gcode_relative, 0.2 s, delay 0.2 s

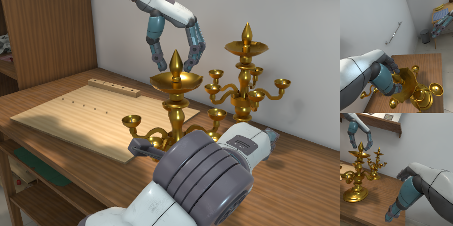R 602 -498 278, 29 43 -86, 88 23 41, 119, tips 21 -14 152, 30 130 154, 6 130 155. L 688 -169 373, 2 -2 -100, -83 56 -2, 37, tips 21 -29 153, 33 -86 154, 9 -86 155. Base. Camera 236 -939 664, 44 79 -42, 86 -50 -3

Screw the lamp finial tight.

T2 G91 G1 X-0.1 Y-0.4 Z-0.1 A-0.3 B0.1 C22.1 S28.0
T2 M100 (thumb) 0.5 -1.9 0.0
T2 M100 (index) 0.0 2.0 0.0
T2 M100 (middle) 0.0 2.0 0.0
